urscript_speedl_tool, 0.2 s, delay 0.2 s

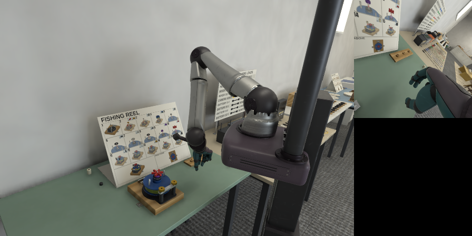R 139 611 987, 1 100 2, 45 -3 89, 34, tips 14 22 124, 24 71 125, 6 71 126, -10 40 66, -21 39 60. Base. Camera 732, 2 35 94, 100 -6 0

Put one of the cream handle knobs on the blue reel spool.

speedl(in_tool([-0.055, 0.222, 0.043, 0.02, 0.00, 0.32]), a=5)
rq_move(165)
set_thumb([0.000, 0.000, 0.000])
set_index([0.000, 0.000, 0.000])
set_middle([0.000, 0.000, 0.000])
set_ring([0.000, 0.000, 0.000])
set_little([0.000, 0.000, 0.000])
set_base([0.000, 0.000, 0.00])
